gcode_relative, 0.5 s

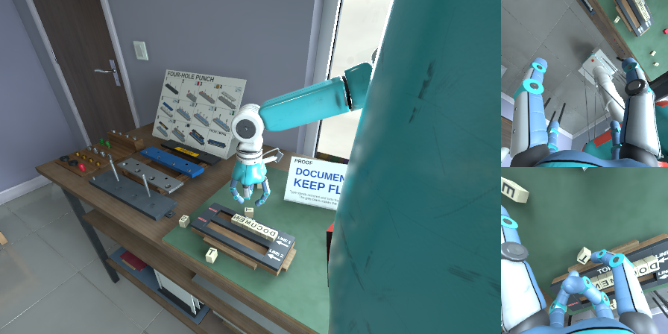R 354 -478 72, 0 0 -100, -29 96 0, 73, tips 0 -104 101, 21 0 123, 0 -17 79, -21 0 123. L 348 -67 477, 0 0 -100, 0 -100 0, 126, tips 0 73 123, 73 0 123, 0 -73 123, -73 0 123. Base. Head -60 32. Camera 121 -78 466, 42 -73 -53, -87 -50 0

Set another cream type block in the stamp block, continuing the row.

T1 G91 G1 X0.6 Y0.5 Z-26.2 A-0.4 B-0.1 C0.7 S72.8
